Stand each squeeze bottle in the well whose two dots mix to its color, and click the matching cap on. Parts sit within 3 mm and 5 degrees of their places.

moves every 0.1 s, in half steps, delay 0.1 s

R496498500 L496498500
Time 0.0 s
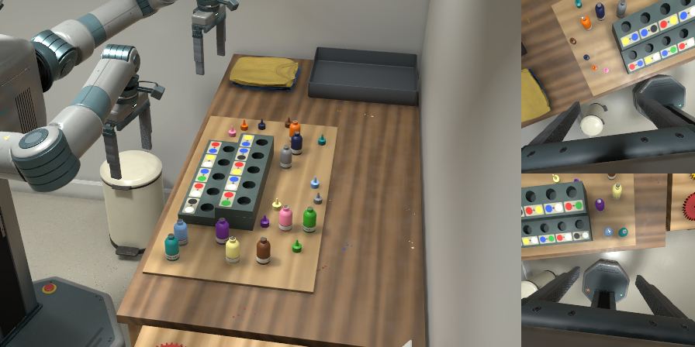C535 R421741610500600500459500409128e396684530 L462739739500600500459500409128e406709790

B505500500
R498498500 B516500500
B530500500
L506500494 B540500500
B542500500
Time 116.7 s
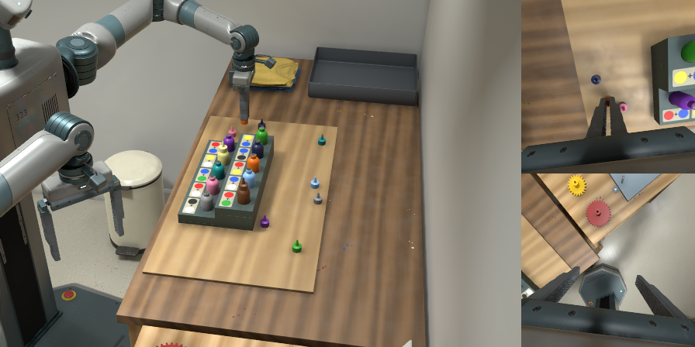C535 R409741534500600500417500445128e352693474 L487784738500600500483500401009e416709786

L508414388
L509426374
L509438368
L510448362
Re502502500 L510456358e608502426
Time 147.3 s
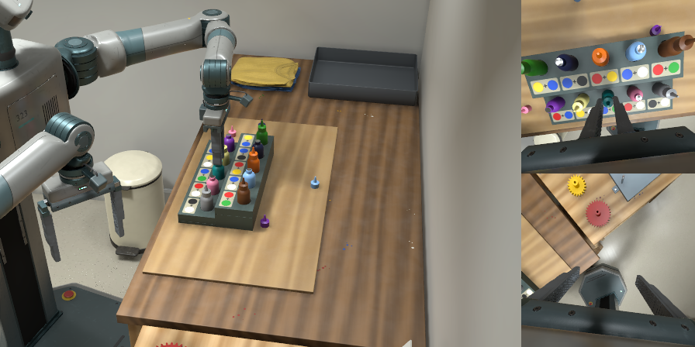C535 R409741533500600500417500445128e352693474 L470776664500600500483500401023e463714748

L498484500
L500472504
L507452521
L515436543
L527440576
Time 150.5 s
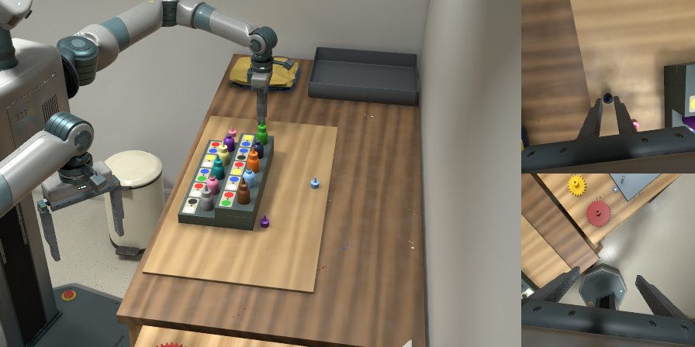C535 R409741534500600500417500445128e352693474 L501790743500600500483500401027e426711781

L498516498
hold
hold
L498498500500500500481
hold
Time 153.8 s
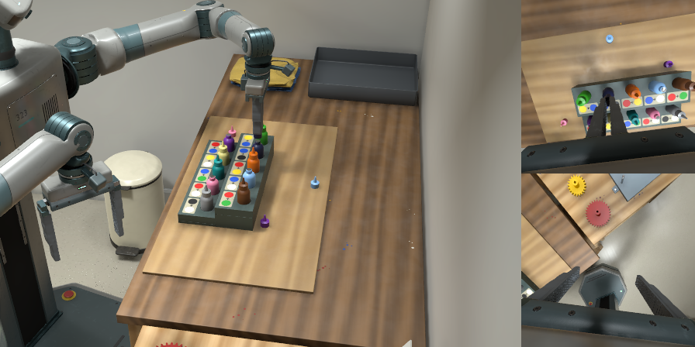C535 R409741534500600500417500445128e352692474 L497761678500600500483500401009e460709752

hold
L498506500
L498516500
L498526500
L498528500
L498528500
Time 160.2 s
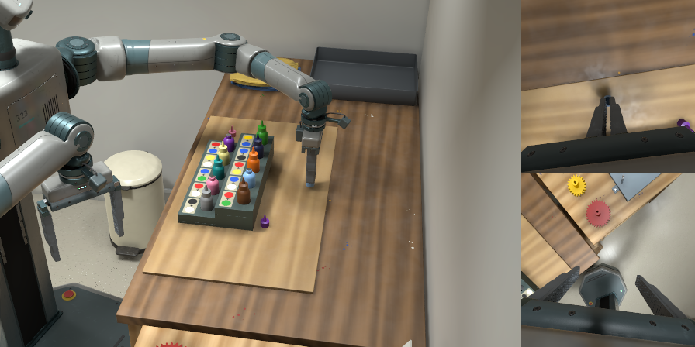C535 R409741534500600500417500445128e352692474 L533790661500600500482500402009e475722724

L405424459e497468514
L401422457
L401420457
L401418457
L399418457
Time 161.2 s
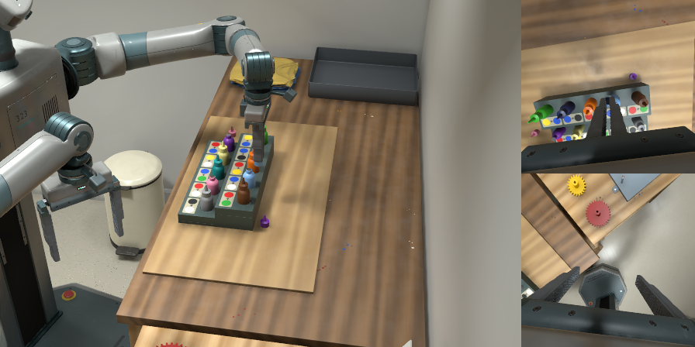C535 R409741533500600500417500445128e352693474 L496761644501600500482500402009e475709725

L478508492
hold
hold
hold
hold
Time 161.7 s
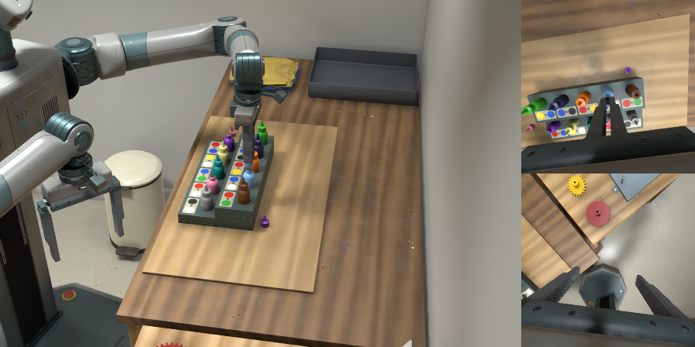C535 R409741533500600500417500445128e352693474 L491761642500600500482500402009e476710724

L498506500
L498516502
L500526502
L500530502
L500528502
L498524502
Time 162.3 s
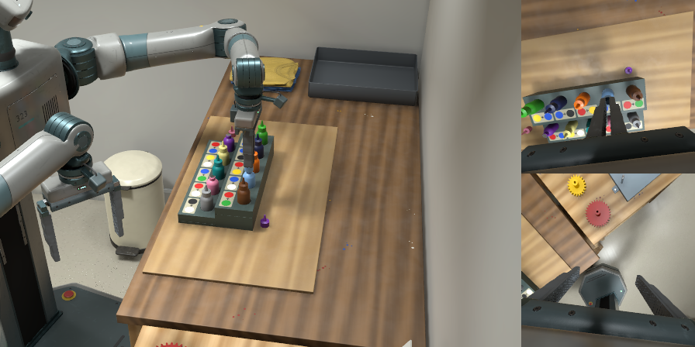C535 R409741533500600500417500445128e352693474 L491765642500600500482500402009e476711725

L498522502
L498520500
L498522500
L498520502
hold
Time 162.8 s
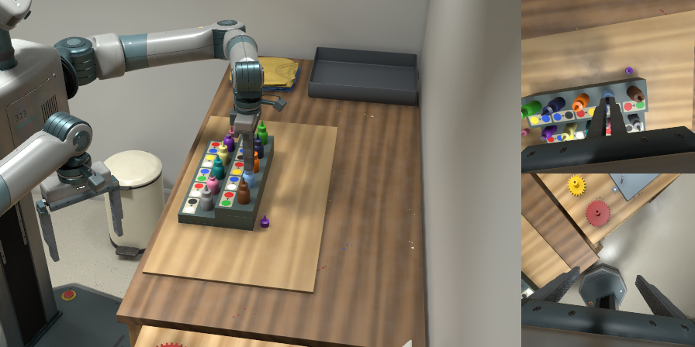C535 R409741533500600500417500445128e352693474 L491767642501600499482500402009e476713725

hold
L498510502
L498500502502500502514
L498498502
hold
hold
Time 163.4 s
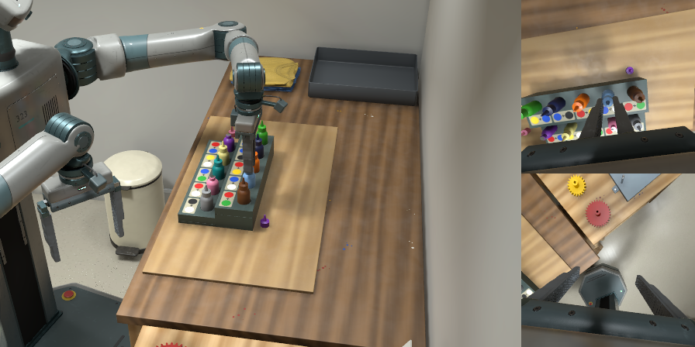C535 R409741533500600500417500445128e352693474 L491767642500600500482500402023e476713724

L496492500
L496486500
L498476498
L503458490e505476484
Re502498500 L507446480500500500503e510468473
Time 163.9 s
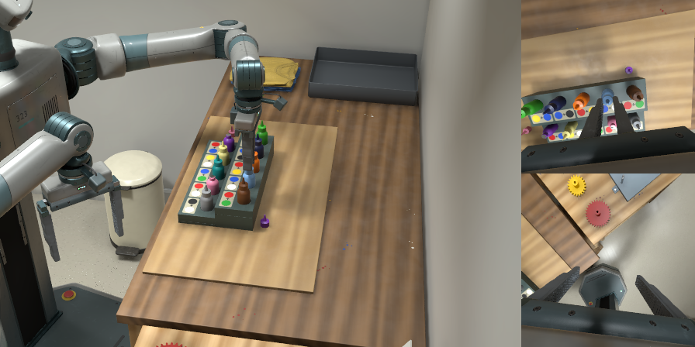C535 R409741533500600500417500445128e352693474 L491765642500600500482500402023e476712724

L517456459
L526484442500498500503
L534522424
L538556419
L534582422
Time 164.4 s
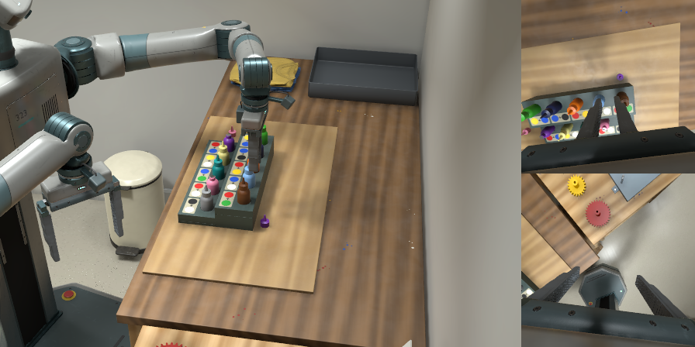C535 R409741533500600500417500445128e352692474 L496761632499600500483500401029e479708715

L529598434
L522602451
L514596469
L507576482e499538486
L502556494498500498500e498526496
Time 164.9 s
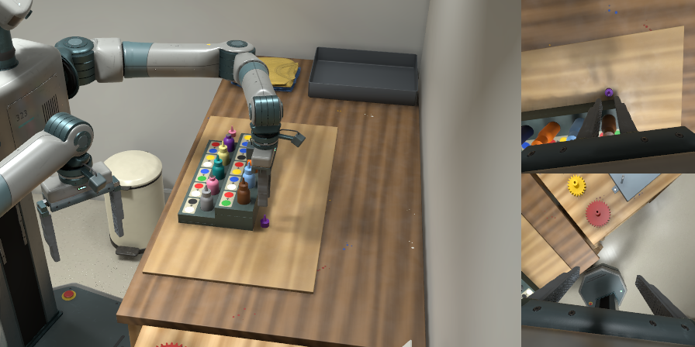C535 R409741533500600500417500445128e352692474 L501780620499600501483501401029e481718703

L500530498
hold
hold
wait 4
L500498504
hold
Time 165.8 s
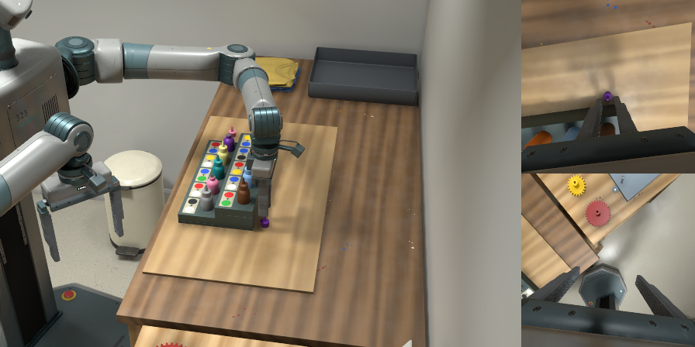C535 R409741533500600500417500445128e352692474 L501785619500600500483500401029e481721702

hold
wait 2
L498506502
L498514502
L498528502
L500538500
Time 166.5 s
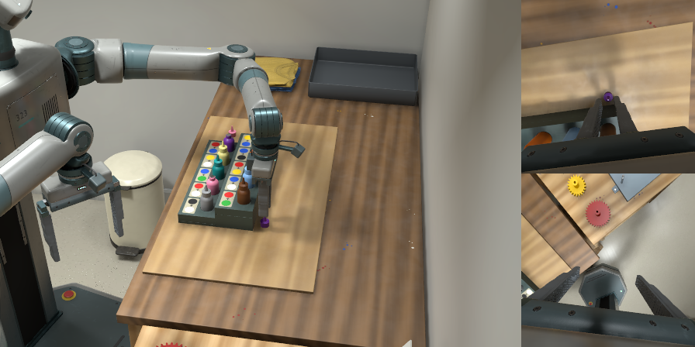C535 R409741533500600500417500445128e352692474 L501786620500600500483500401029e481721703

L500538500
L498532500
hold
hold
hold
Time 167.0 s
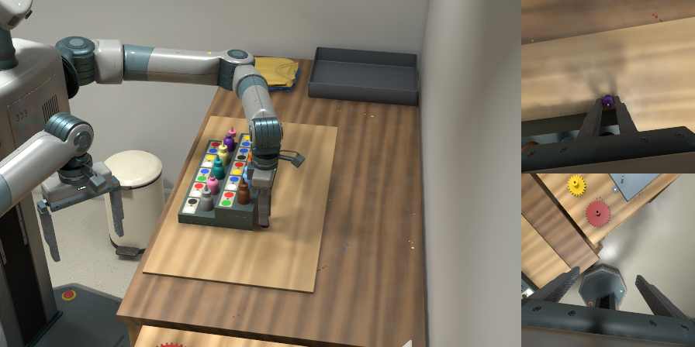C535 R409741533500600500417500445128e352692474 L501793620500600500483500401029e481725702

L500500502500500500479
hold
hold
hold
hold
hold
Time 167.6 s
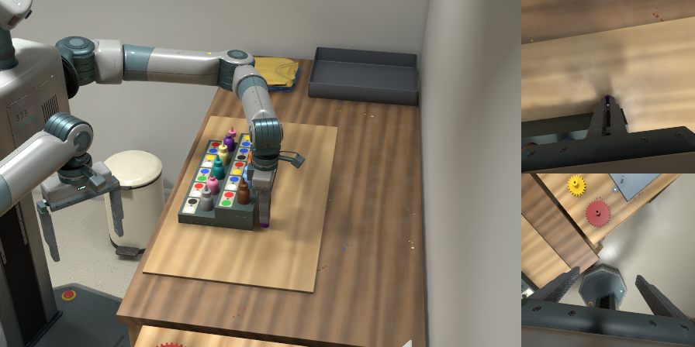C535 R409741533500600500417500445128e352692474 L502793620500600500483500401009e481725702

L498486502
L498470504
L498440506
L495412510
L493386516e503442512
L490372527e501434520
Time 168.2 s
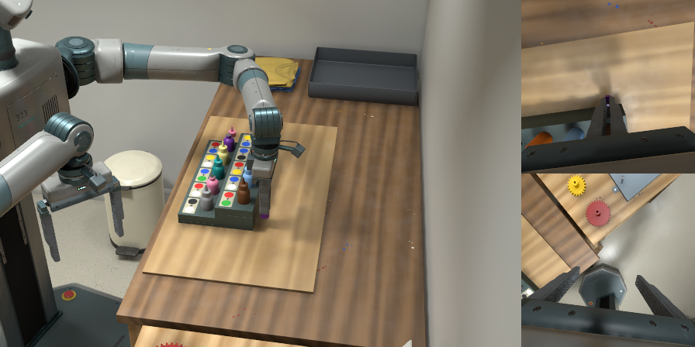C535 R409741533500600500417500445128e352692474 L501784621500600500483500401009e481722703

Re504504500 L485368543e498430534
L480376561
L472394582
L467410600
L461434618
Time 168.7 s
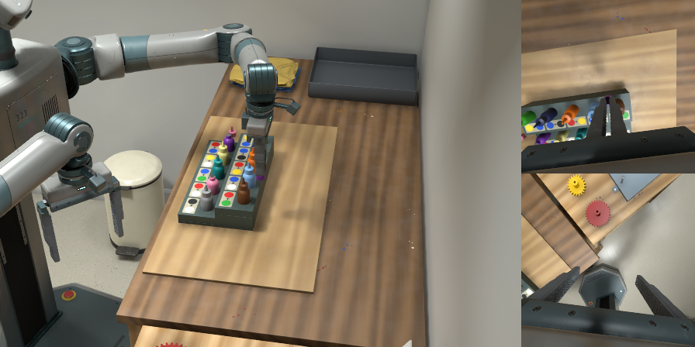C535 R409741533500600500417500445128e352692474 L498760631500600500483500401009e480709711

L457458627
L454482633
L454500635
L454514635
L454522635
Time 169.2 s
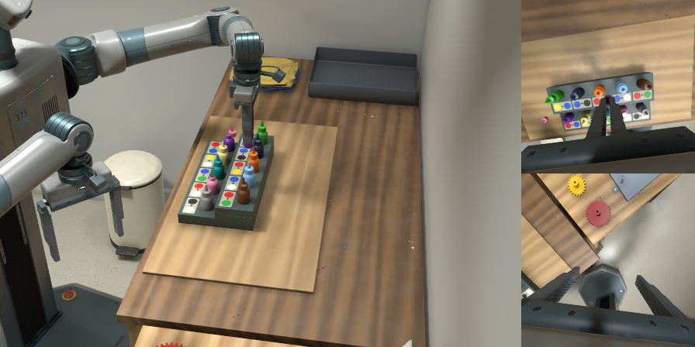C535 R409741533500600500417500445128e352692474 L490753656501600499483500401009e471706734

L454524633
L454526633
L454528633
L455532629
L457542617
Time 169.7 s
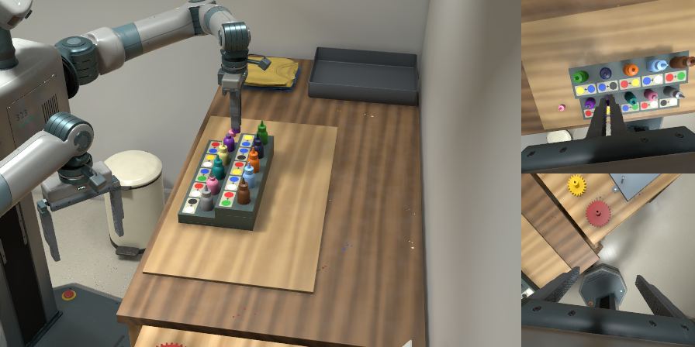C535 R409741534500600500417500445128e352692474 L481759683500600499483500401009e454709759

L465550598
L475550568
L485544539
hold
L496514504
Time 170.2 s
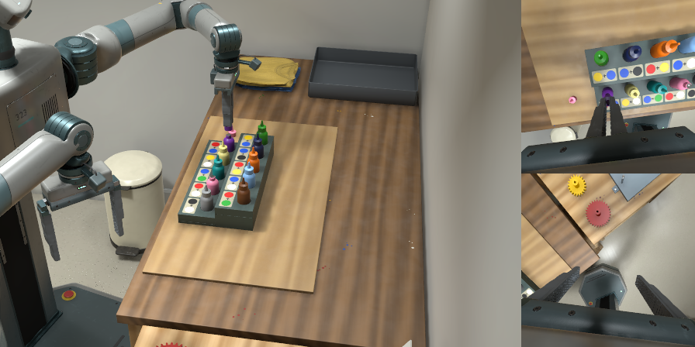C535 R409741534500600500417500445128e352693474 L476768700500600500483500401009e437711774

hold
hold
L498498500
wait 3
L498498498
hold
hold
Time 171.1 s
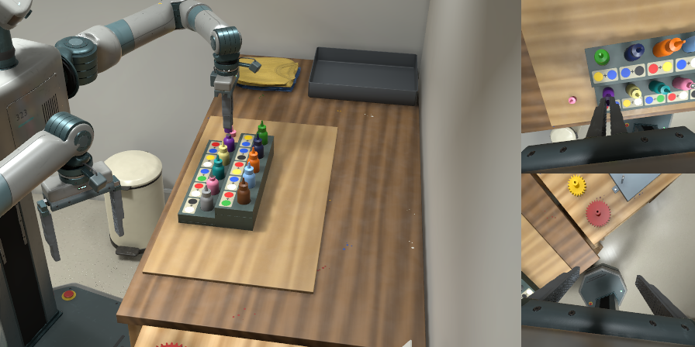C535 R409741534500600500417500445128e352692474 L476770700500600500483500401009e436711775

L498506498
L498514498
L498524500
L498528500
L498528500
L498524500
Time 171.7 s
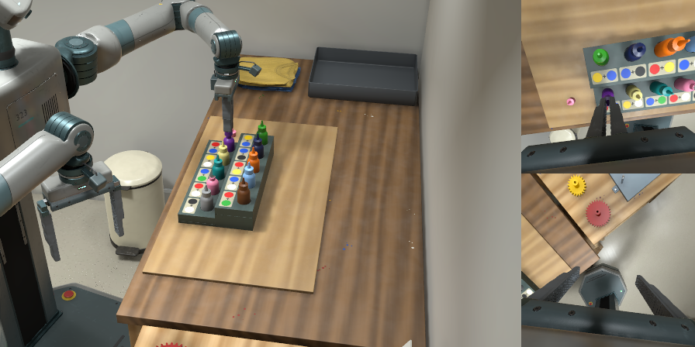C535 R409741534500600500417500445128e352692474 L476773699500600500483500401009e437712775

L498522500
L498520500
L498522500
hold
hold
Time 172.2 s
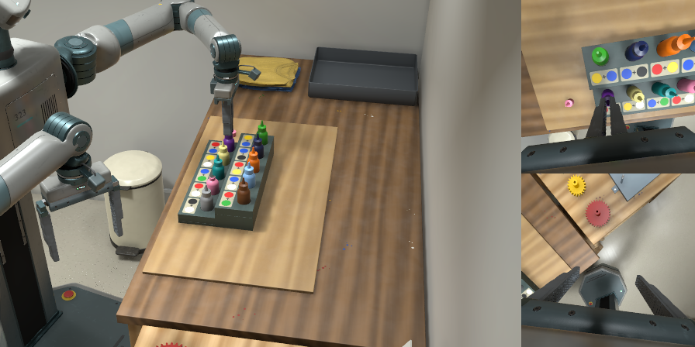C535 R408741533500600500417500445128e352692474 L476775699501600500483500401009e436712775

hold
L498520502
L498522502
hold
L498524502
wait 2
L498512502
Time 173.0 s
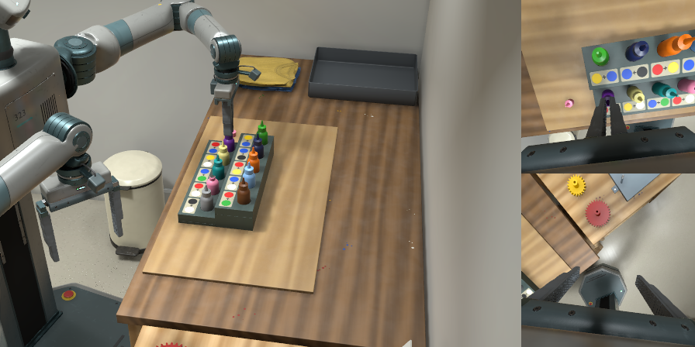C535 R409741533500600500417500445128e352693474 L476776699501600500483500401009e437712775

L496500500500500502514
L498498500
L496498500500500500500
hold
L496494502
L498484502
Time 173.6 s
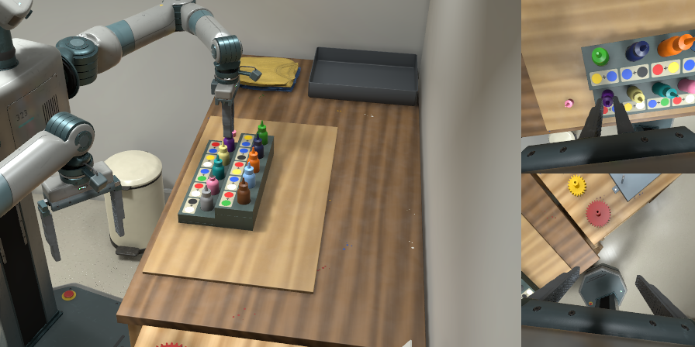C535 R409741534500600500417500445128e352693474 L476776699500600500483500401023e437712775

L500472504
L501456516
L502450534500500500503
L501470566
L502500590
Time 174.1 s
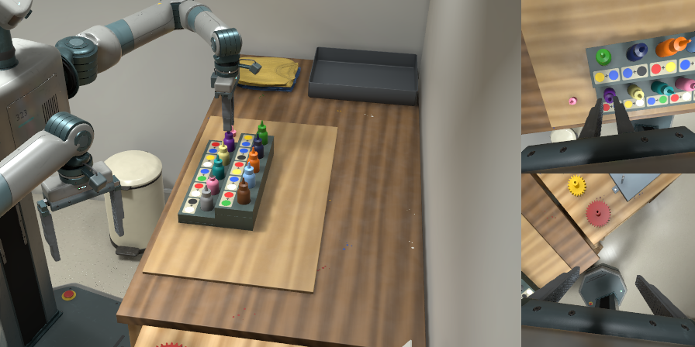C535 R409741534500600500417500445128e352692474 L476770701500600500483500401026e435711776

L502538610
L504560615
L504570611e423494539
L503568598500500498503e438496530
L501558572
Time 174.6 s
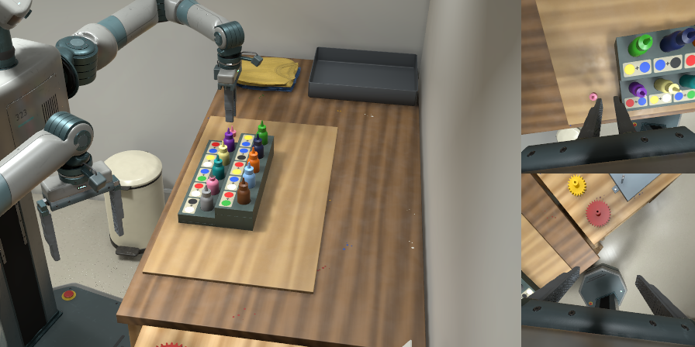C535 R409741534500600500417500445128e352693474 L477776722500600500483500401026e420709784

L499544546
L498528522
L497512508502500500500
L498502502
hold
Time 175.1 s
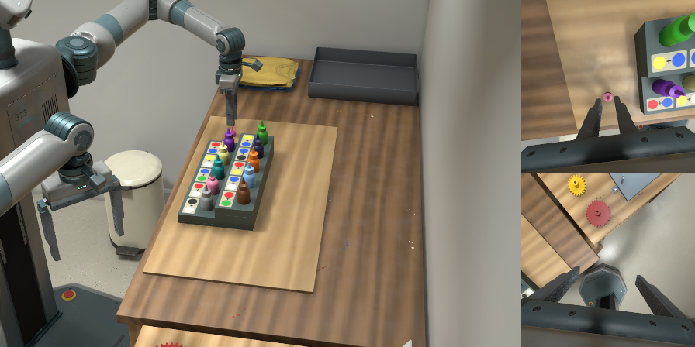C535 R409741534500600500417500445128e352693474 L478785732500600500483500401029e413708787

hold
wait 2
L498504498
L498514498
L498528498
L498538500
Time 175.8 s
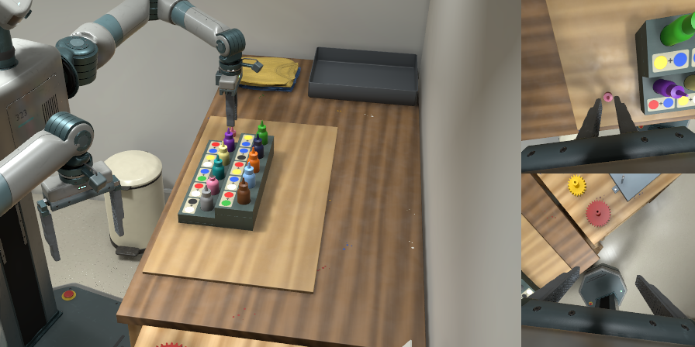C535 R409741534500600500417500445128e352693474 L477786732500600500483500401029e413708787

L498538500
L498530500
L498518498
hold
hold
